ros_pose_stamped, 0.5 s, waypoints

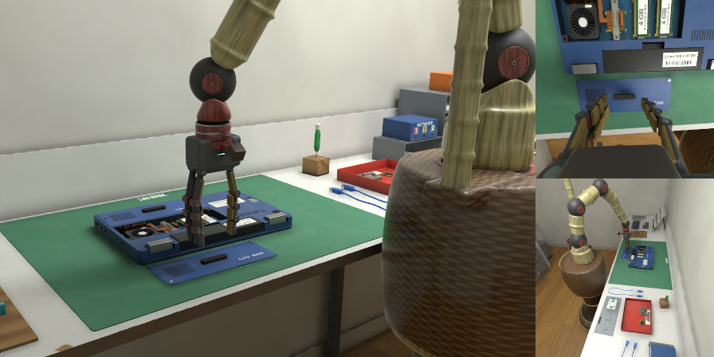R 334 411 70, 1 -1 -100, -3 -100 1, 66. Base. Camera -498 965 448, 74 -61 -27, -63 -78 2
pose: {position: {x: 0.3337, y: 0.4108, z: 0.0698}, orientation: {x: 1.000, y: -0.015, z: 0.004, w: 0.004}}
gripper: {position: 0.0664}
base: {forward: 0.0000, left: 0.0000, turn_left: 0.000}

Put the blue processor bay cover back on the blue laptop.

pose: {position: {x: 0.3323, y: 0.4116, z: 0.0258}, orientation: {x: 1.000, y: -0.019, z: -0.003, w: 0.003}}
base: {forward: 0.0002, left: 0.0001, turn_left: 0.000}
